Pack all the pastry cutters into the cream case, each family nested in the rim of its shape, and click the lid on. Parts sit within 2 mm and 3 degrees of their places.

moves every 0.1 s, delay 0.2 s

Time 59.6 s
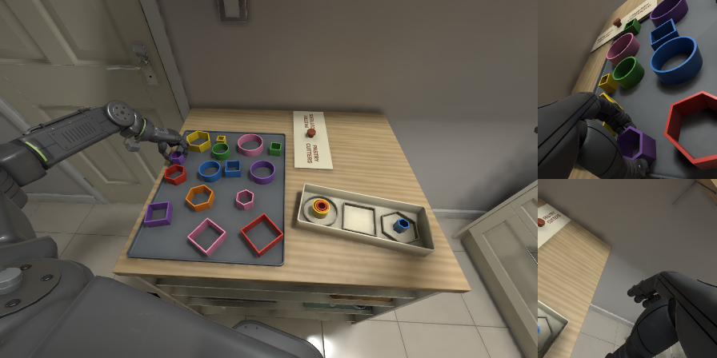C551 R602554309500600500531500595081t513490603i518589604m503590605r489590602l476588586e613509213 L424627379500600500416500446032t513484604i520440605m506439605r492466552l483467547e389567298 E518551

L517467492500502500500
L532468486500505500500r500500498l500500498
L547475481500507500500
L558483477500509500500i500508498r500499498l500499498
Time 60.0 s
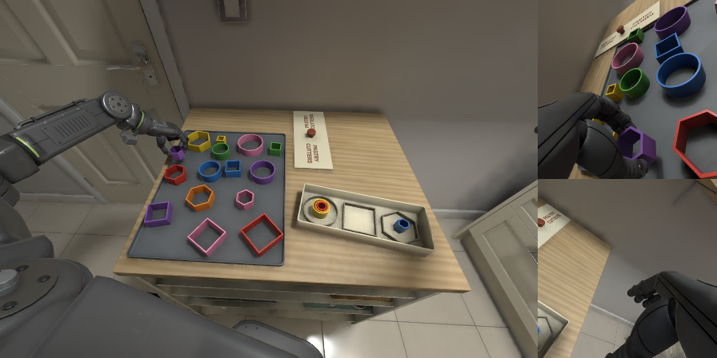C551 R602554309500600500531500595081t513490603i518589604m503590605r489590602l476588586e613509213 L429618377500600500415500448031t513484604i519440606m506440605r492466550l482467545e388564297 E518551

L563489474500509500500
L565492473500510499500
L565494473500510499500m499507498r499499499l500499499
L566494473500510499500
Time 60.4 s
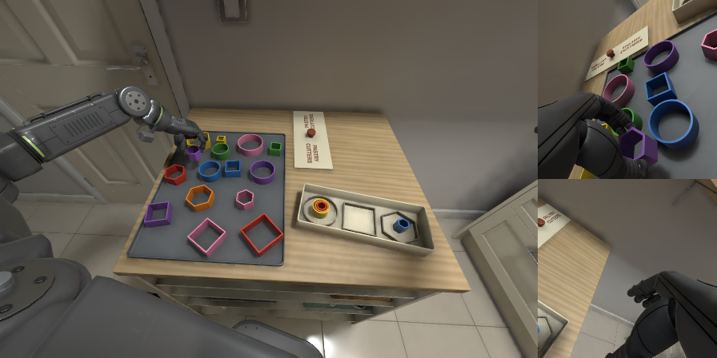C551 R602554309500600500531500595081t513490603i518589604m503590605r489590602l476588586e613509213 L448613370499600500410500457031t512484604i520440605m506440605r492466548l482466543e389564298 E518551

L566495473500510500500
L566496473500510500500
L566496474500509499500
L565497473500509499500
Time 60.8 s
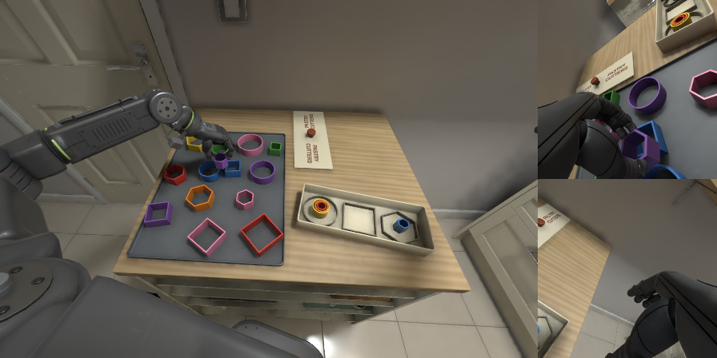C551 R602554309500600500531500595081t513490603i518589604m503590605r489590602l476588586e613509213 L470612362499600500406499467031t512484604i520440605m505440605r491465548l482465543e394567304 E518551

L565497473500510499500
L565497473500510500500
L565498474500510500500
L565498474500510499500
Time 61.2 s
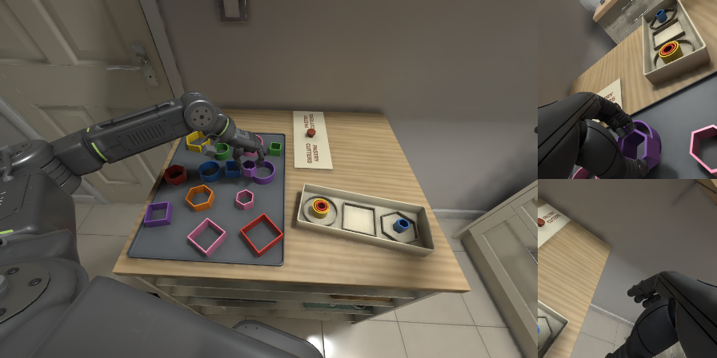C551 R602554309500600500531500595081t513490603i518589604m503590605r489590602l476588586e613509213 L491611353500600500403500478031t512484604i520440605m505440605r491465548l482465543e405572313 E518551

L565499474500510499500
L565499473500509499500
L565499473500509500500
L565499473500510500500
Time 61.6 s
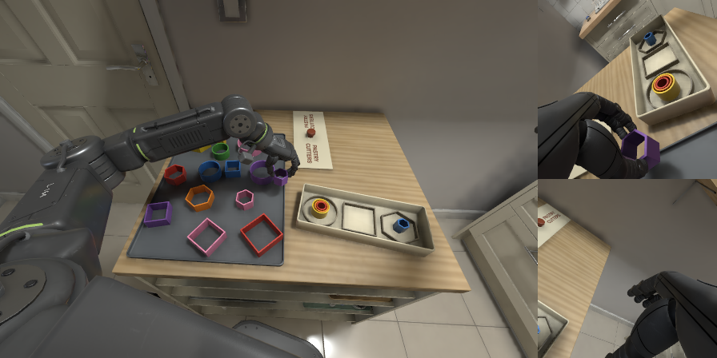C551 R602554309500600500531500595081t513490603i518589604m503590605r489590602l476588586e613509213 L516611344500600500401500490031t512484604i520440605m505440605r491465548l482465543e420577321 E518551

L565499473500510499500
L565500473500510499500
L565501473501509499500
L565501474501509499500
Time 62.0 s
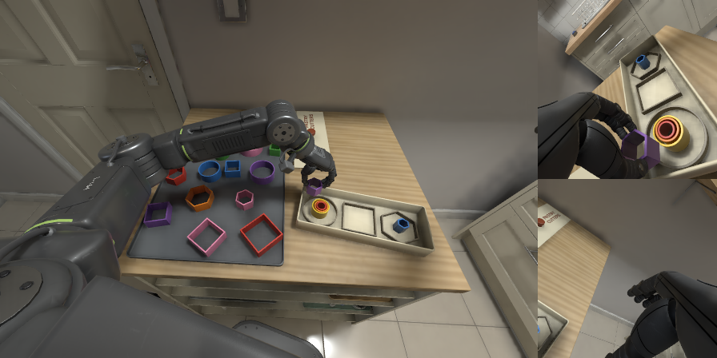C551 R602554309500600500531500595081t513490603i518589604m503590605r489590602l476588586e613509213 L535611337499600499400499500031t512484604i520440605m505440605r491465548l482465543e439579326 E518551

L564502473501509499500
L564502473500510499500
L564502474500510499500
L562503475500510499500
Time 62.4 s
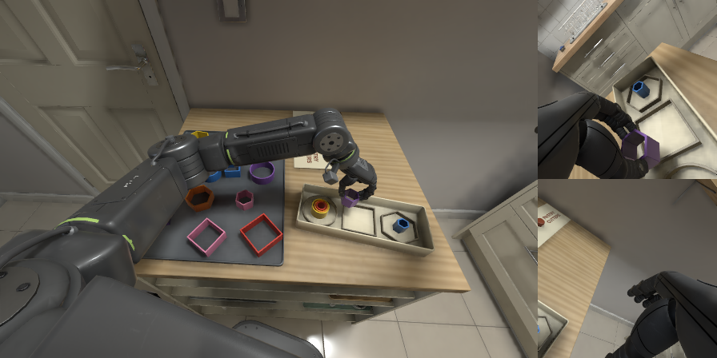C551 R602554309500600500531500595081t513490603i518589604m503590605r489590602l476588586e613509213 L556612328500600500401500510031t512484604i520440605m505440605r491465548l482465543e460580326 E518551

L559504476501509499500
L551506479501507499500
L540507483501506499500
L526507489
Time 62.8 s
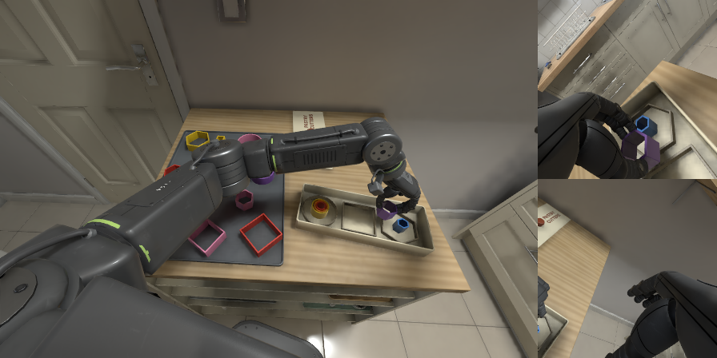C551 R602554309500600500531500595081t513490603i518589604m503590605r489590602l476588586e613509213 L576613321499600500402499521031t512484604i520440605m505440605r491465548l482465543e481579320 E518551

L513504494500502499500
Lt502486497i498507498r500499499
hold
hold
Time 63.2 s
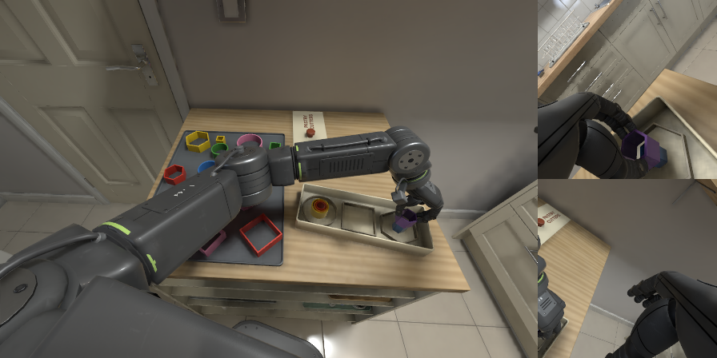C550 R603550306500600500532500595081t513490603i518589604m503590605r489590602l476588586e613505210 L585611315500600500403500526031t513484604i520440605m505440605r491465547l482465543e489575315 E518551

hold
L499502499500501499500
L499504499e500497501
L499506499501501499500e499495502
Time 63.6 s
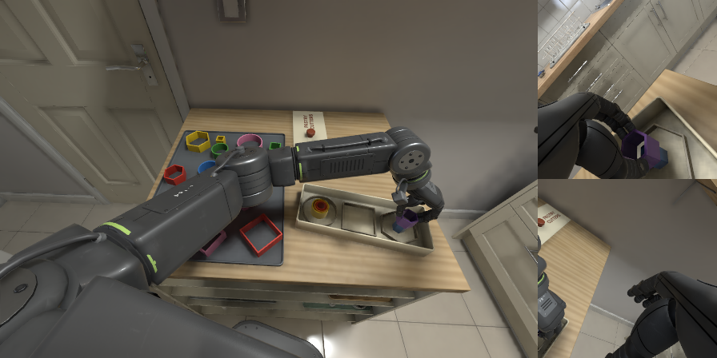C551 R601554309500600500531500595081t513490603i518589604m503590605r489590602l476588586e613509213 L583615318500600500403500525031t513484604i519440605m505440605r491464547l482465543e488579317 E518551

L499506499501501499500e499495502
L499507499e500497501
L498509499e500498501
L498511500e500498501
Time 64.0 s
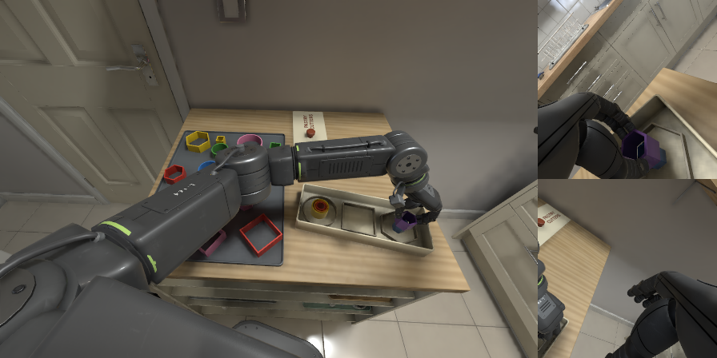C551 R601555309500600500531500595081t513490603i518589604m503590605r489590602l476588586e613509213 L583618318501600501403501526031t513484604i519440605m505440605r491464547l482465542e487578318 E518551

L498512500e500499500
L498512500t500486497e501499500
L498511499e501499500
L498508499e501496501
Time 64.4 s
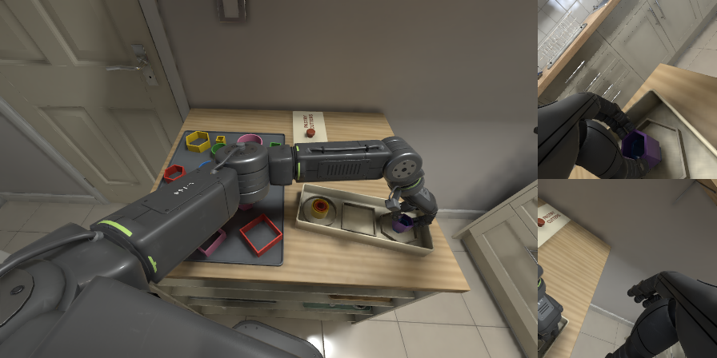C551 R601555309500600500531500595081t513490603i518589604m503590605r489590602l476588586e613509213 L583622318501600501403501526031t513484604i519440605m505440605r491464547l482465542e487577318 E518551

L499505499e501497500
Le502497500
L499501499
hold
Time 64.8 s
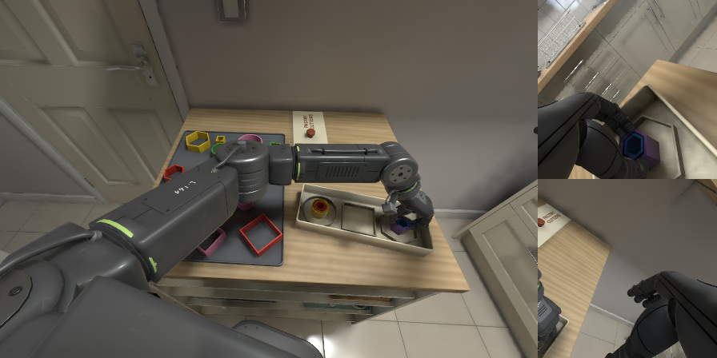C551 R601555309500600500531500595081t513490603i518589604m503590605r489590602l476588586e613509213 L583624318501600501403501526031t513484604i519440605m505440605r491464547l482465542e487576318 E518551

hold
Lt500489498i500506499m500505499
Lt500496500i500502500m500502500
Lt500501500i500499500m500499500
Lt500501500i500499500m500499500
Lt500501500i500498500m500498500
Lt500502500i500497500m500497500
Lt500505500i500494500m500493500r500501501l500500501
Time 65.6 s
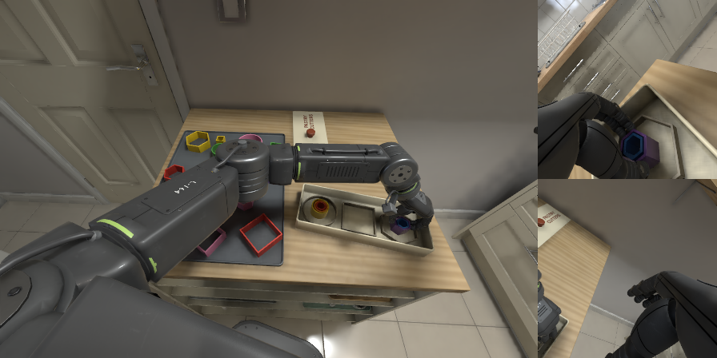C551 R601555309500600500531500595081t513490603i518589604m503590605r489590602l476588586e613509213 L583625318501600501403501526035t512486604i519438605m505438605r491464547l482465542e487576318 E518551

Lt500507500i500492500m500491500l500501501
Li500493500r500501505l500501503
Lt500503500r500501504l501502504
Ll501501505
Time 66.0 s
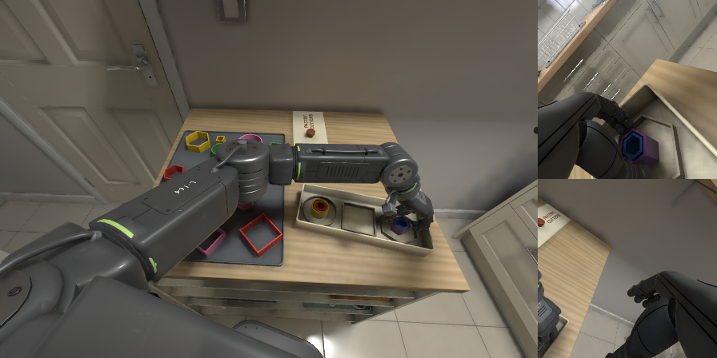C551 R601555309500600500531500595081t513490603i518589604m503590605r489590602l476588586e613509213 L583625318501600501403501526050t512492604i519430605m505430605r492465549l482466544e487576318 E518551

Lr500501503
L498497500
L498489500l500500502
L495480500r500500502
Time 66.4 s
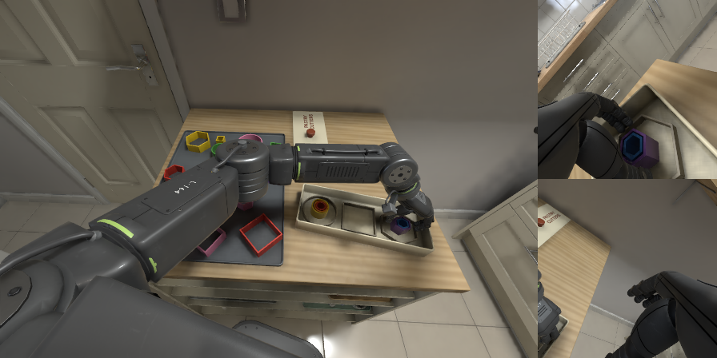C551 R601555309500600500531500595081t513490603i518589604m503590605r489590602l476588586e613509213 L583625318501600501403501526052t512493604i519429605m505429605r492467553l482467549e487576318 E518551

L481475503500499500500
L463476506500498500500
L446481510500497500500
L437486512499496500500
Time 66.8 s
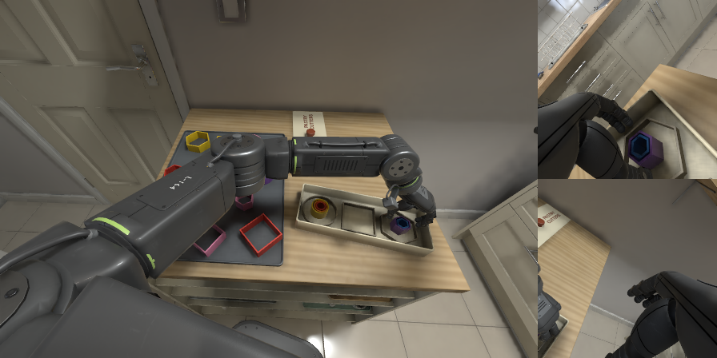C550 R603551306499600500532500595081t513490603i518589604m503590605r489590602l476588586e613505210 L580614316501600501404501526052t512493604i519429605m505429605r492467555l482467550e483569320 E518551

L432490513499496501500
L430493513499496501500
L430495513500496501500
L430497513500497501500
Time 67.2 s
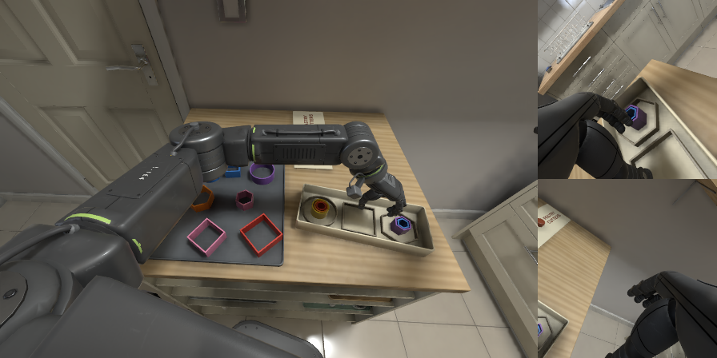C551 R601555309499600500531500595081t513490603i518589604m503590605r489590602l476588586e613509213 L558614323502600501402502521052t512493604i519429605m505429605r492467555l482467550e461573328 E518551

L430498513500497501500
L429498513499497501500
L429499513499496501500
L429500514499496501500
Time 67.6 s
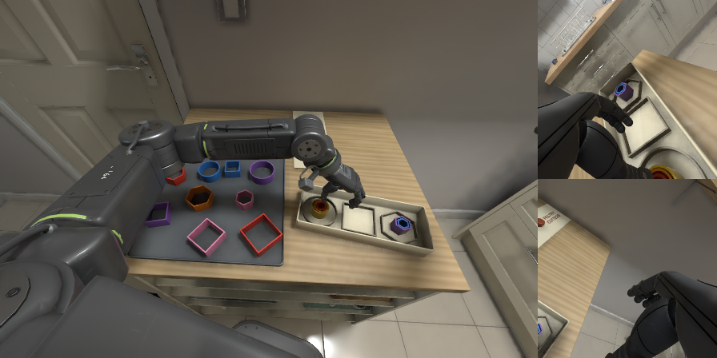C551 R602555309499600500531500595081t513490603i518589604m503590605r489590602l476588586e613509213 L536613327502600501401501517052t512493604i519429605m505429605r492467555l482467550e439573328 E518551

L430502514500496501500
L430502513500496501500
L430503513500496501500
L430505513499496501500
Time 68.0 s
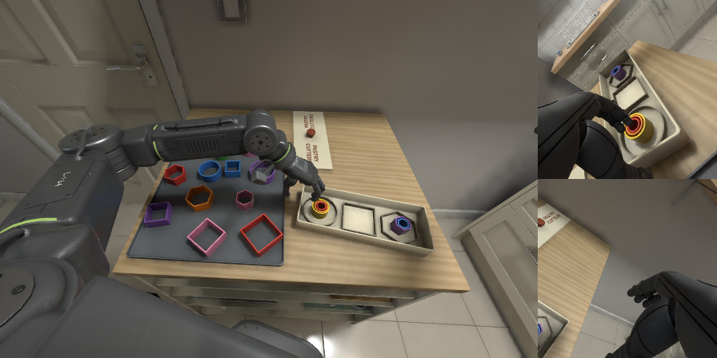C551 R602555309500600500531500595081t513490603i518589604m503590605r489590602l476588586e613509213 L513613332501600501401501512052t512493604i519429605m505429605r492467555l482467550e418572321 E518551

L434507513499497501500
L439508512499497501500
L451510509500498501500
L464511506500498501500
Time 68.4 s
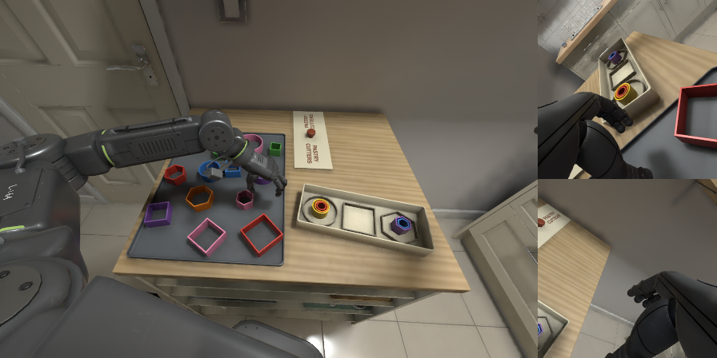C551 R602554309500600500531500595081t513490603i518589604m503590605r489590602l476588586e613509213 L492615336501600500400501508052t512493604i519429605m505429605r492467555l482467550e401569311 E518551

L479509503
hold
hold
hold
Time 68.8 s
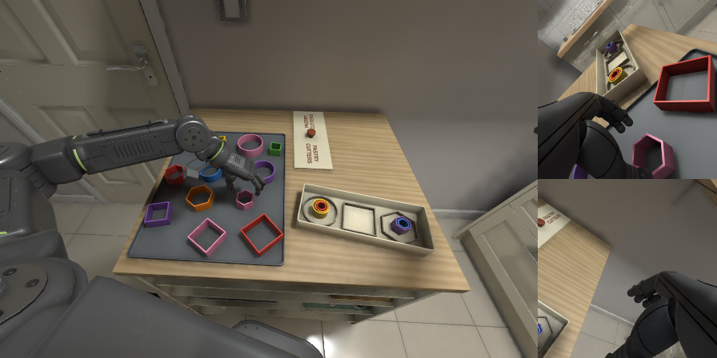C551 R602554309500600500531500595081t513490603i518589604m503590605r489590602l476588586e613509213 L483618338500600500400500506052t512493604i519429605m505429605r492467555l482467550e396568306 E518551

hold
L500503499t500504500i501496500m500496500
L500506499
L500510499
L499512499
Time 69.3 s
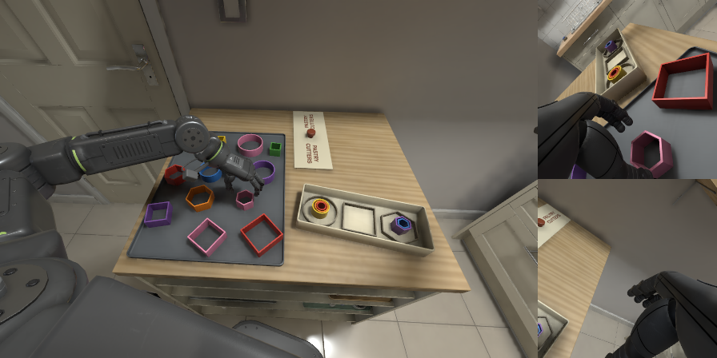C551 R602554309500600500531500595081t513490603i518589604m503590605r489590602l476588586e613509213 L483619338500600500400500506058t512496605i520426605m505426605r492467555l482467550e395568306 E518551

L499515499
L499516499
L500514499
L500511499
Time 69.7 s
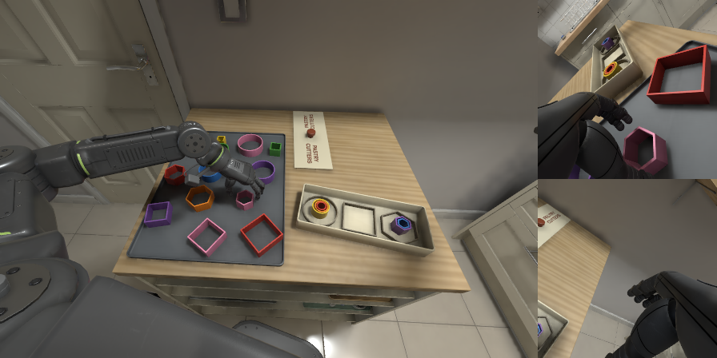C551 R602554309500600500531500595081t513490603i518589604m503590605r489590602l476588586e613509213 L482624338500600500400500506060t512497604i520425605m505425605r492467555l482467550e396570306 E518551

hold
hold
hold
hold
